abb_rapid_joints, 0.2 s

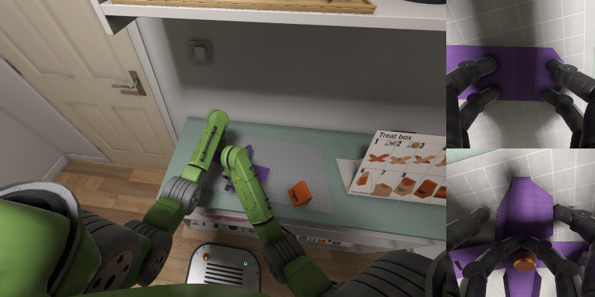R joints -34 -13 46 80 121 132 88, 449 -2 827, 21 -7 -98, 28 96 -1, 66, tips 18 -40 147, 18 43 147, -18 8 147, -18 -8 146. L joints -11 9 45 50 47 -130 -50, 563 100 821, 0 0 -100, 31 95 0, 51, tips 18 33 147, 18 -33 147, -18 -33 147, -18 32 146. Torso joints 685. Base. Camera 105 11 1523, 58 9 -81, 15 -99 0
T_ROB_R: MoveAbsJ [-33.9,-12.7,45.7,80.1,121.1,132.4,88.4], vmax, fine, tool0;
T_ROB_R: g_MoveTo 66.2;
T_ROB_R: Set_thumb [18.4,-39.7,146.5];
T_ROB_R: Set_index [18.4,42.5,146.5];
T_ROB_R: Set_middle [-18.4,8.1,147.1];
T_ROB_R: Set_ring [-18.4,-7.8,146.3];
T_ROB_L: MoveAbsJ [-11.4,9.5,44.6,49.6,47.1,-129.8,-49.6], vmax, fine, tool0;
T_ROB_L: g_MoveTo 50.8;
T_ROB_L: Set_thumb [18.5,33.4,147.0];
T_ROB_L: Set_index [18.4,-33.4,146.7];
T_ROB_L: Set_middle [-18.4,-32.6,146.6];
T_ROB_L: Set_ring [-18.4,32.1,146.0];
Set_torso [685.2];
Set_base [0.0,0.0,0.0];

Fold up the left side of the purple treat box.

T_ROB_R: MoveAbsJ [-33.9,-12.7,45.7,80.1,121.1,132.5,88.3], vmax, fine, tool0;
T_ROB_R: g_MoveTo 47.7;
T_ROB_R: Set_thumb [18.4,-26.8,146.5];
T_ROB_R: Set_index [18.4,33.5,146.5];
T_ROB_R: Set_middle [-18.4,7.7,147.0];
T_ROB_R: Set_ring [-18.4,-7.3,146.5];
T_ROB_L: MoveAbsJ [-11.5,9.2,44.1,49.8,46.5,-129.2,-49.9], vmax, fine, tool0;
T_ROB_L: g_MoveTo 55.9;
T_ROB_L: Set_thumb [18.4,33.3,147.0];
T_ROB_L: Set_index [18.4,-39.1,148.4];
T_ROB_L: Set_middle [-18.4,-32.3,146.6];
T_ROB_L: Set_ring [-18.4,33.3,146.2];
